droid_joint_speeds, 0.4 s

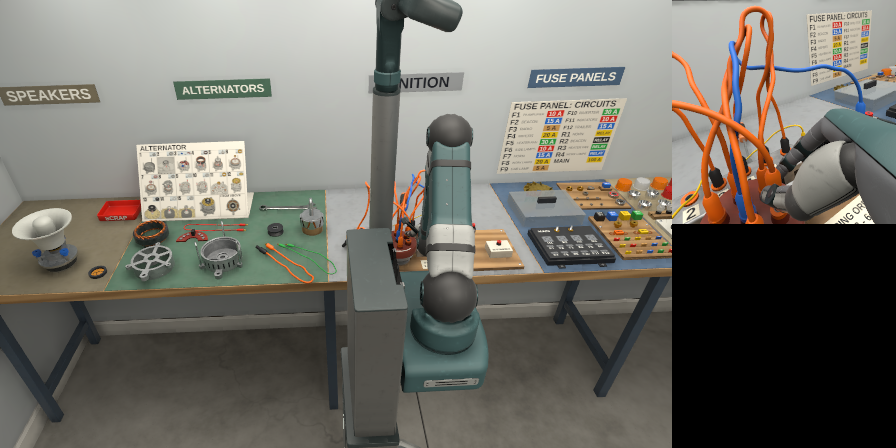R joints -82 40 135 -58 59, 93 520 1002, -44 63 -64, 78 62 9, 4, tips 16 33 124, 16 58 125, 7 45 63. Torso joints 745. Base. Camera -185 -669 1895, 2 81 -58, 100 -4 -2

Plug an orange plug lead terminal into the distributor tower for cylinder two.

[0.00, 0.04, -0.01, -0.03, 0.00, 1.00, 0.000, 0.000, 0.000, 0.000, 0.000, 0.000, 0.000, 0.000, 0.000, 0.000, 0.000, 0.000, 0.000]
